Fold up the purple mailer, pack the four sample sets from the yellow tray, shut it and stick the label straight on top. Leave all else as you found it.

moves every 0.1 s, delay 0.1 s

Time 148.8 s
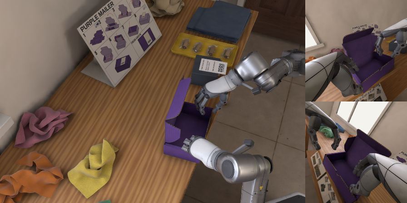C551 R551738436485598486402483491033t515526634i525575636m506576636r489575631e644733491 L539738393506592539581518445043t514479634i525420636m507419636r488419631e570762297

R520501542475511501500t500501500i500499500m500498500 L506500533484506510500
R514502542474509501500t500507498i500496499m500497499 L501501534485509509500
R511502542474509502500t499493502i501504501m500501501 L496503535487512508500
R502500539475508502500t499495501m500501500 L492504535489514506500
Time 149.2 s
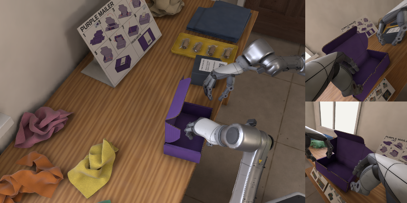C551 R559737451478587456402482512022t516533633i525570635m506572635r489575631e667740495 L541739406495598517573515433043t514479634i525420636m507419636r488419631e559752312

R487499534476507500500 L490505536490515506500
R470497528478505497500 L490510529492513504500
R457496526479504496500 L491519515495507499500
R451493525480504496500 L492526504498502495500t499503500i500497500m500497500r500497500
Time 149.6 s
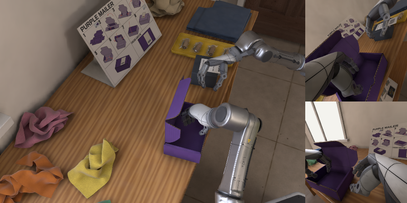C551 R554737463474570434404488525030t515528634i525573635m506574635r489575631e672743494 L537741418490599505559510420043t514479634i525420636m507419636r488419631e554743322

R449493524480504496500 L493528500500500495500t499507500i500493500m500494500r500493500
R460494518485503496500 L495528500500500496500t498509500i500490500m500491500r500491500
R479497508493502498500 L497527500500500497500t499507500
L499520499500500498500
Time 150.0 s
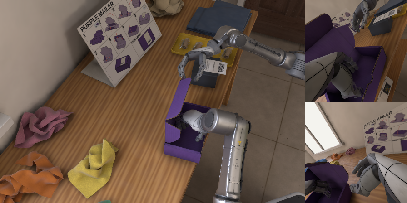C551 R534734473475550417405502530030t515528634i525573636m506574635r489575631e654739492 L534754420497600502558503419059t512487634i525411636m507411636r488411631e556746321

L500509499
hold
hold
hold
hold
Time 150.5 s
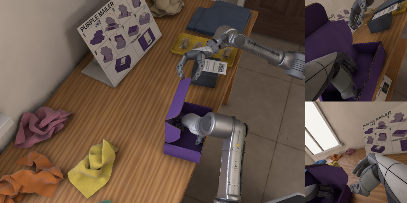C551 R533734473474550417405502531030t515528634i525573636m506574635r489575631e653739491 L534758420498600502558502419063t512489634i525409636m507410636r488409631e557748320

L501498498
R500499498
hold
L501499498
hold
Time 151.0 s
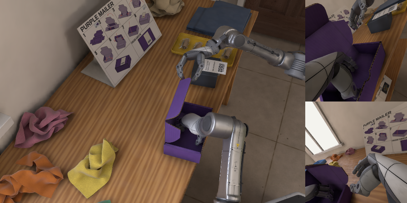C551 R533734473474550418405502531030t515528634i525573636m506574635r489575631e653739491 L534758420498600502558502419063t512489634i525409636m507410636r488409631e557748320

hold
R481501501 L500505499
R463503503 L501512499
R459504496500500499500 L500516499
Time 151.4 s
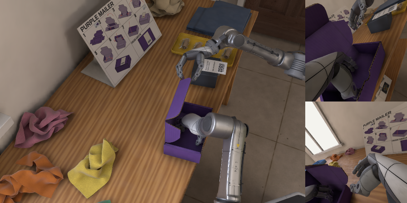C551 R531734474474550418405501531030t515528634i525573636m506574635r489575631e651738491 L534758420498600502558502419063t512489634i525409636m507410636r488409631e557748320

R469504488 L501514499
R481503479 L502515498
R489504473500501500500
R500503476 L501515499
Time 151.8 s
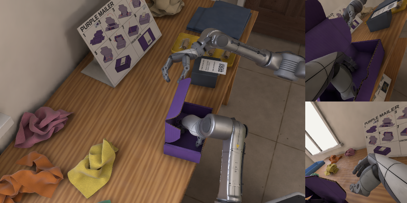C551 R518735470475550417405502530030t515528634i525573636m506574635r489575631e638735486 L534760420499600501558501419064t512489634i525409636m507409635r488409631e558749320

R510502483 Li500501500
R517501490
R519502492 Lt500499501
R518502491
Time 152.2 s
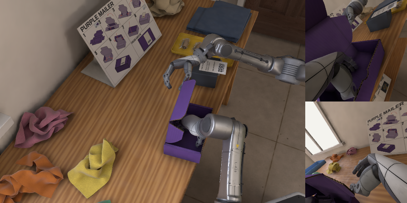C551 R520736463474550417405502531029t515529634i525573636m506574635r489575631e641739485 L534760420499600501558501419064t512490633i525409635m507409635r488409631e558749320

R517503489
R514503486t499497501 Lt500498501m499500500
R509502482t499495501i500499500m500499500r500499500
R502500480
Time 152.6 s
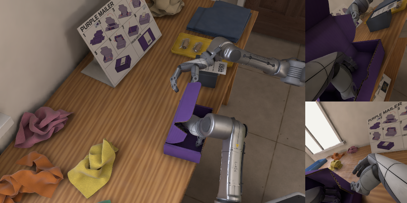C551 R527738459474550418405502532023t516534633i525573636m506574635r489575631e648743486 L534760420499600501558501419064t512490634i525410635m507410635r488409631e558749320

R496497480t499495502i500498500 Li501500500
R491495482t500499501i500495500m500496500r500496500 Lt500497501
R489495486t501506501i500492500m500493500r500493500
R490496488t501504500i500494500m500490500r500490500 Lm501500501
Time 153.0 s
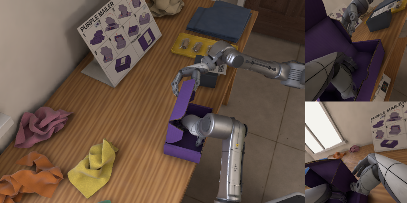C551 R527737452474550417405502531024t515531634i525571636m506572635r489573631e647745484 L534760420499600500558501419064t512490634i525409635m506409635r488409631e558749320

R492498490t501504500m500495500r500495500
R494498491t501508498i499495499m500499500r500495500 Lt500498500i500501500
R495498492t501509497m500501499r500496500 Lt500493500i499504500m500502500
R496498492t501508498i499496499m500499499r500499500 Lt501487499i499507500m500503500
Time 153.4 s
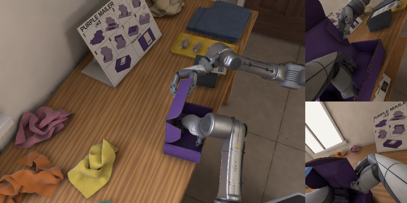C551 R524736449474550417405503531013t516536634i525564635m506565635r489564631e644744482 L534760420499600500559501419064t512490634i525410635m506410635r488409631e558749320

R496498492t500507498i500496498r500498499 Lt501486499m500504500
Rt500506499i500496499r500497499 Lt501489500i500504500m500503500
Rt499506499i500496499m500499500 Lt500491500i500502500m500501500
Rt499506498i499495499m500498500 Lt500494500i500501500m500499500
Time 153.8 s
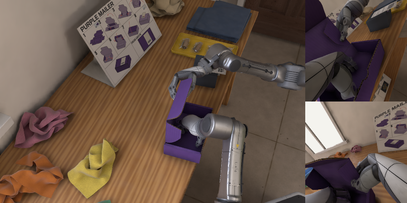C551 R523736447474550417405502531006t517541633i525561635m506564634r489562631e643745481 L534760420499600501558501419061t512489634i525412635m506412635r488409631e558749320

Rt499505499i499496499 Lt500495500
R500499500t500501500i500499500m500501500r500499500 Lt500496500i500499500
R501499502t500499500i500501500r500501500 Lt500497500
R502500504t500499500i500502500m500502500r500501500 Lm500498500
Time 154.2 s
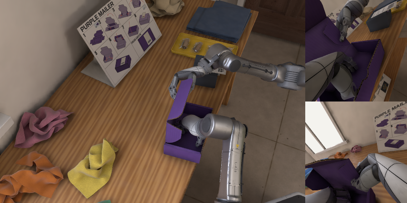C551 R523736447474550417405502531004t517541634i524561635m506563634r489562631e643745482 L534760420499600501558501419061t512489633i525412635m506412635r488409631e558749320

R503500507t500502500i500499500m500499500r500499500
R504499515t501503499m500499500 Lt500498501
R505498523t500502499i500500499m500501500r500500499
R507497531t500498499i500504499m500506500r500504499
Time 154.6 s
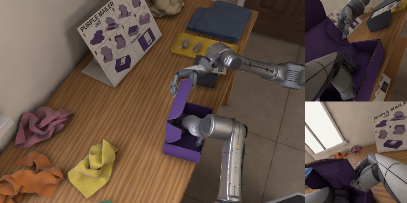C551 R524736449474550417405502531010t516538634i525563636m506564635r489564632e644744483 L534760420499600501558501419062t512489633i525411635m506411635r488409631e558749320

R507497532t498490500i500511499m500510500r500510500 Li500499500
R505497522t498487500i500513500m500511500r500511500
R502499508t498488501i500511501m500509501r500511500
Lt500498500
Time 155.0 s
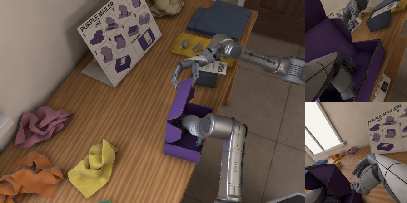C551 R527735461474550417405502531026t515531634i525573634m506574635r489572631e647741487 L534760420499600501558501419062t512489633i525412635m506410635r488409631e558749320

Rt499496500m500502500
hold
Rt500499500
R499500500
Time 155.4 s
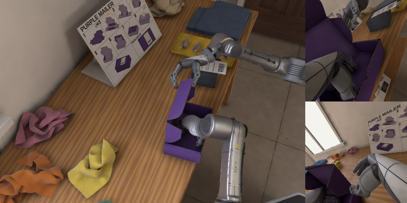C551 R527735462474550417405502531039t514523634i525579636m506579635r489579631e647741487 L534760420499600501558501419062t512490633i525412635m506410635r488409631e558749320

R498501500
R499501500
hold
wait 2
B503500500
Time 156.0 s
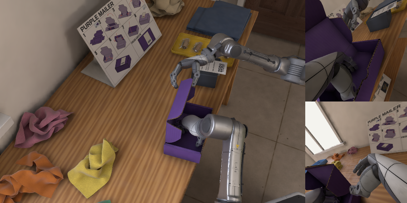C551 R527735462474550417405502531040t514523634i525579636m506579635r489579631e647741487 L534760420499600501558501419062t512490633i525411635m506410635r488409631e558749320

B512500500
B521500500
B523500500
B516500500
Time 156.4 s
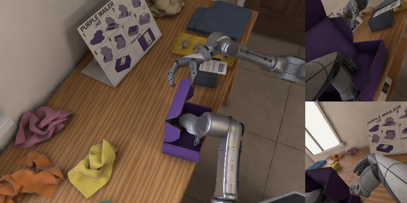C551 R523735464474550417405502531040t514523634i525579636m506579635r489579631e643741489 L530760422499600501558501419067t511495633i525414635m506411635r488410631e554749322

Lt501490501i500497501m500499501
Lt501486500i500498501m500500501r500499500
Lt501485500i500500501
Lt501486500
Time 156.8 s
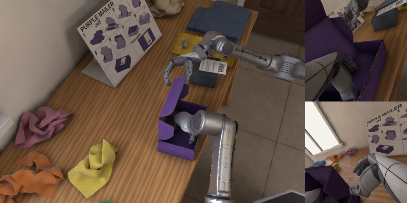C551 R520735465474550417405502531040t514523634i525579636m506579635r489579631e640741491 L527760424499600501558502419066t511494633i525413635m506410635r488409631e551749324

Lt501489500i499500500
Lt501490500i500499500m500501500
Lt501491501
Li500498500
Lt501492500
Lt501491500
R501498505 L500497499500500500500t501489500i500499500
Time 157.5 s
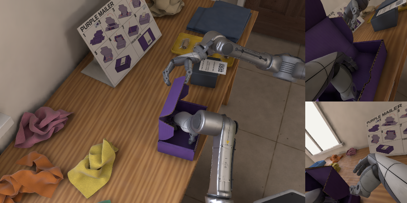C551 R520735466474550417405502531040t514523634i525579636m506579635r489579631e640741491 L527760424499600501558501419067t511494633i525413635m506410635r488409631e551749324

R507492521 L503487496501501500500t501492500i500497500m500499500r500499500
R512486538502500500500t500498500i500502500m500502500r500502500 L505477495502502501500t500499500i500503500m500502500r500502500
R516485545507500498500t499494500i500506500m500506500r500506500 L508473494502502502500t500499500i500505500m500505500r500505500
R515490547512500496500t499493500i500507500m500506500r500507500 L506472496502501503500t501495500
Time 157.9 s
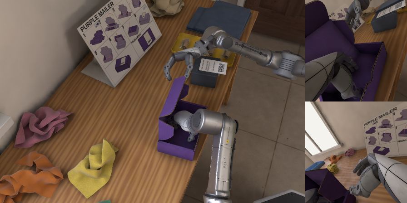C551 R522733474474551418405502531040t514523634i525579636m506579635r489580631e642738494 L528756423499600501557502418059t513487633i525412635m506410635r488409631e549748323

R513498548515500495500 L505474498501500503500i500505500m500505500r500505500
R511501548517500495500m500502500 L505472498501500504500t500495500m500501500
R511503548519501494500 L508467497502500506500t500501500i500499500r500501500
R512501547519501494500 L510466492503498505500t500500501m500500501
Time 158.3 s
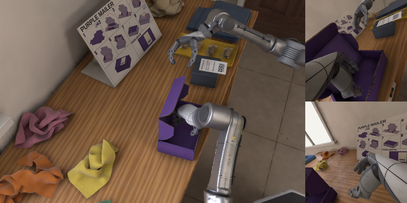C551 R527732494478567429405502532053t513516634i525586636m506585635r489586631e644728501 L530745422495600504557506418048t513482633i525419635m506416635r488415631e547744325

R512501546519500494500 L511477482506493501500m500501500
R511502547519500494500 L511489473509489496500
R510502546519501494500 L511496467510486493500
R511502546519501495500 L510498465510487493500
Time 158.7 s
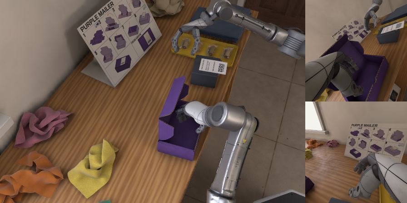C551 R533733515484584449406502533054t513516634i525586636m506586635r489586631e644718505 L534735416492599511563514424049t513482634i525416635m506416635r488415631e547745323

R512503547519500494500 L504498462510490492500
R511503547519500494500 L497499458510494491500
R510504546519501494500 L488501452511498490500
R510504546520501495500 L483502448511501491500
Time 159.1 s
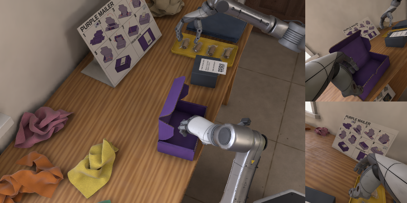C551 R538735536492595471406502533054t513516634i525586636m506586635r489586631e643710506 L535734402500597525575517436049t513482634i525416635m506417635r488415631e553753311

R510503546520501495500 L481501446511502491500
R510503541517500495500 L480501451511503491500t500502499i500498500m500498500r500498500
R506501524511500497500 L475504465508507491500t499506499i500495500m500494500r500495500
L469508482506511492500t499509499i500492500m500491500r500492500
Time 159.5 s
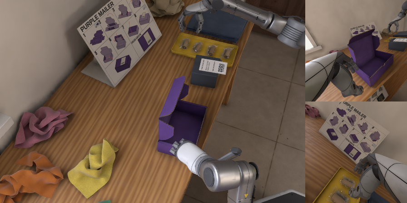C551 R542737556499600496406501534054t513516634i525586636m506586635r489586631e640706506 L528734382514591540575517437050t513482634i525416635m506416635r488415631e562759290

L463511500504514493500t498510500i500490500m500490500r500490500
L460512510503516494500t498510500i500489500m500490500r500490500
R500500499 L459512514502517494500t498510500i500489500m500490500r500490500
L459512515502517495500t499508500m500492500r500493500e473479528
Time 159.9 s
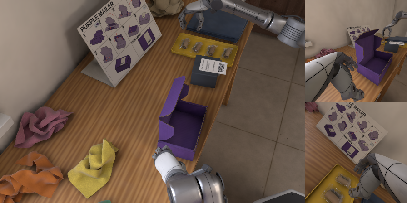C551 R543737558500600500406500535054t513516634i525586636m506586635r489586631e640705506 L515738380531586541564513424074t511494634i525404635m506404635r488403631e559754287

L460513515502517495500
L465511514502515496500
L480506508501509498500
hold
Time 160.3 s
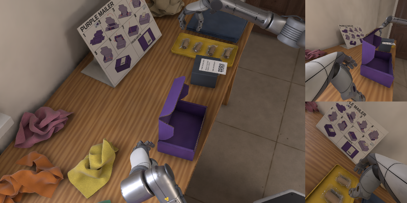C551 R542738558500600500406500535054t513516634i525586636m506586635r489586631e640705506 L499743386548581534544511411089t510502634i525397635m506396635r488396631e548745299

hold
L501499499
hold
hold
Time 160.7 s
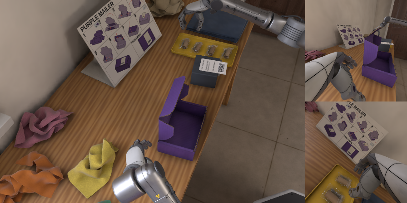C551 R543737558500600500406500535054t513516634i525586636m506586635r489586631e641705506 L497744387549581533542511410089t510502634i525397635m506396635r488396631e547743301

hold
R502498498
hold
hold
